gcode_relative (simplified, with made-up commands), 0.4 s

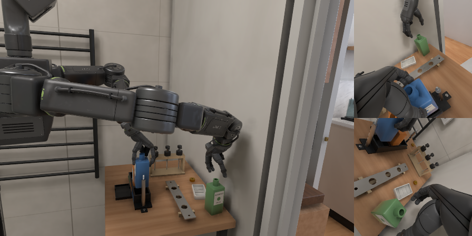R 632 -234 158, 23 -19 -96, 2 98 -19, 66, tips 13 0 105, 20 78 106, 5 78 106, -8 34 56, -18 33 50. L 411 -65 155, -22 -19 -96, -97 16 19, 45, tips 13 -9 105, 20 -66 105, 5 -67 105, -9 -36 47, -18 -36 43. Base. Camera 156 -821 517, 45 86 -23, 89 -45 4

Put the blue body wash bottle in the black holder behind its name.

T2 G91 G1 X0.2 Y-0.2 Z-2.9 A0.0 B0.1 C0.2 S30.3
